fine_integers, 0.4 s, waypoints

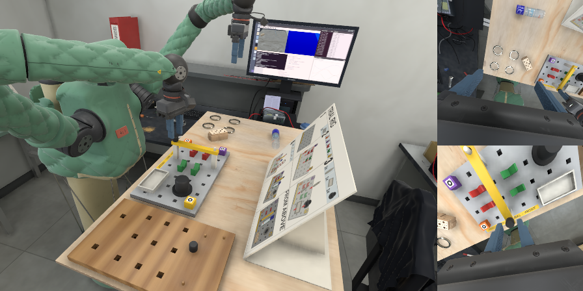R 510 -221 1199, 0 0 -100, -31 -95 0, 30. L 633 110 1401, 0 0 -100, 0 -100 0, 110. Base. Camera 817 -861 1581, -20 83 -52, 96 27 6
50973,-22098,119882,-30995,4921,22,2980,63284,11035,140120,-31395,-20,45,11000,0,0,0

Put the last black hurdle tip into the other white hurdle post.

54653,-28283,121400,-31014,4919,-32,3980,63229,11109,140142,-31407,-20,23,11000,0,-12,-6
